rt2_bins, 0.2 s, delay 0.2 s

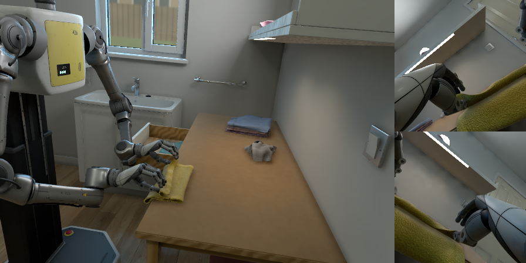R 517 -118 847, 87 0 -49, 49 0 87, 23, tips 15 31 135, 25 71 135, 6 70 135, -12 70 132. L 517 106 848, 87 0 -49, -49 -1 -87, 22, tips 16 -32 134, 25 -70 135, 6 -70 136, -12 -70 131. Base. Camera 729 -947 1363, -10 94 -33, 99 14 8

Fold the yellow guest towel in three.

0 125 128 128 128 128 129 205 128 128 128 128 128 128 128 128 128 128 128 128 125 128 128 128 128 131 204 128 128 128 128 128 128 128 128 128 128 128 128 128 128 128
